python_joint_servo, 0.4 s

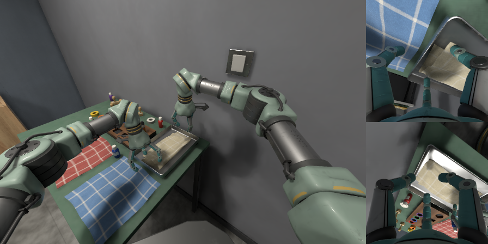R joints 96 28 -91 69 -131 108 62, 650 -226 119, 17 -8 -98, -55 82 -16, 54, tips 0 -35 147, 31 18 146, -30 17 147. L joints 86 5 -89 55 -115 108 20, 563 -14 31, -20 -13 -97, 98 6 -21, 101, tips 0 60 147, 50 -29 146, -50 -29 146. Torso joints 260. Base. Head -19 35. Camera 111 -30 533, 78 -26 -57, -32 -95 0
right.servo_j([1.667, 0.496, -1.587, 1.207, -2.280, 1.879, 1.087])
right.gripper.move(0.054)
right.move_thumb(0.000, -0.035, 0.147)
right.move_index(0.031, 0.018, 0.146)
right.move_middle(-0.030, 0.017, 0.147)
left.servo_j([1.495, 0.079, -1.561, 0.967, -1.998, 1.878, 0.350])
left.gripper.move(0.101)
left.move_thumb(0.000, 0.060, 0.147)
left.move_index(0.050, -0.029, 0.146)
left.move_middle(-0.050, -0.029, 0.146)
torso.move(0.260)
base.move(0.000, 0.000, 0.000)
head.move(-0.327, 0.604)

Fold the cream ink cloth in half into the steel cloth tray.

right.move_middle(-0.030, 0.018, 0.147)
left.servo_j([1.489, 0.122, -1.558, 1.038, -1.999, 1.879, 0.381])
left.move_thumb(0.000, 0.059, 0.147)
left.move_middle(-0.050, -0.029, 0.147)
